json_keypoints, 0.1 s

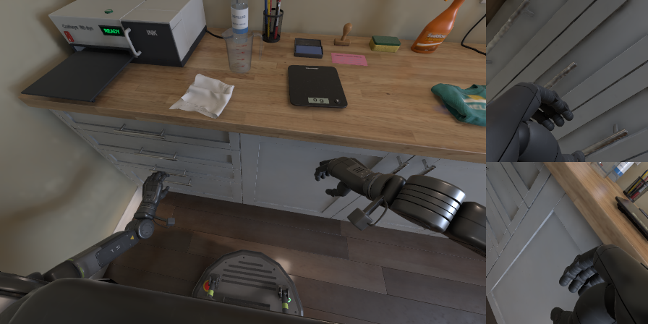R 378 -177 828, 15 9 -98, 83 53 18, 28, tips 15 25 125, 21 69 125, 4 69 125, -12 69 122, -28 71 109. L 436 407 575, 74 6 -67, -67 -5 -74, 41, tips 15 -19 124, 21 -75 125, 4 -75 125, -13 -76 121, -28 -78 109. Base. Head 8 50. Camera 124 11 1288, 54 9 -84, 14 -99 -2
{"right": {"points": [359.5, -187.9, 946.0, 357.6, -189.6, 823.6, 397.8, -164.1, 832.2], "thumb": [15.1, 25.3, 124.5], "index": [21.4, 68.8, 125.0], "middle": [3.6, 68.5, 124.8], "ring": [-12.1, 68.7, 122.0], "little": [-27.5, 71.0, 108.8]}, "left": {"points": [347.6, 398.8, 656.0, 415.4, 404.8, 552.6, 456.6, 408.2, 598.1], "thumb": [14.8, -18.6, 124.2], "index": [21.3, -74.9, 125.1], "middle": [3.9, -75.2, 124.9], "ring": [-12.6, -76.0, 121.3], "little": [-27.5, -77.7, 109.4]}, "base": [0.0, 0.0, 0.000], "head": [0.140, 0.874]}

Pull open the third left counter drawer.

{"right": {"points": [359.6, -187.8, 945.8, 357.6, -189.6, 823.4, 398.2, -163.9, 832.0], "thumb": [15.3, 24.6, 124.2], "index": [20.6, 69.5, 124.8], "middle": [3.6, 68.6, 124.8], "little": [-27.4, 71.1, 108.8]}, "left": {"points": [350.4, 400.1, 651.7, 420.4, 406.1, 550.4, 458.1, 409.0, 592.4], "thumb": [14.8, -22.1, 124.2], "index": [21.2, -74.0, 125.1], "middle": [3.9, -74.3, 124.9], "ring": [-12.6, -72.5, 121.3], "little": [-27.5, -74.7, 109.4]}, "base": [0.0, 0.1, 0.000]}
